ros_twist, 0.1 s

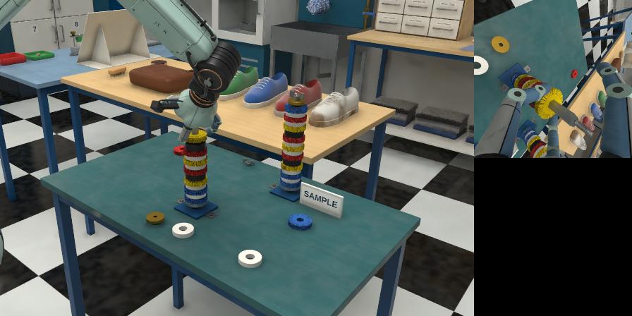R 463 -175 212, 22 62 -75, 78 35 52, 88, tips 0 -13 147, 71 41 147, -53 31 147. Base. Camera -248 -930 612, 70 58 -41, 65 -76 2

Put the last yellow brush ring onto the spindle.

twist: {linear: {x: 0.003, y: -0.002, z: -0.005}, angular: {x: 0.00, y: 0.00, z: 0.00}}
gripper: {position: 0.073}
thumb: {thumb_x: 0.000, thumb_y: 0.000, thumb_z: 0.000}
index: {index_x: 0.000, index_y: 0.000, index_z: 0.000}
middle: {middle_x: 0.000, middle_y: 0.000, middle_z: 0.000}
cmd_vel: {linear: {x: 0.000, y: 0.000}, angular: {z: 0.00}}
